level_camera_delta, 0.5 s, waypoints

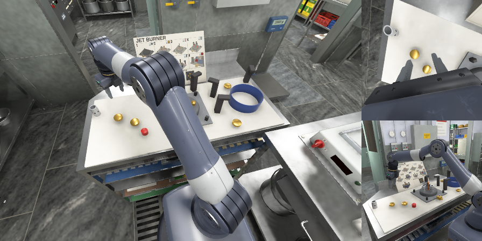R -305 477 540, -14 98 12, 64 0 77, 53. Base. Head -14 52. Camera 647, 0 79 61, 100 0 0

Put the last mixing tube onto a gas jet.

R361542495506499508500 B500500500
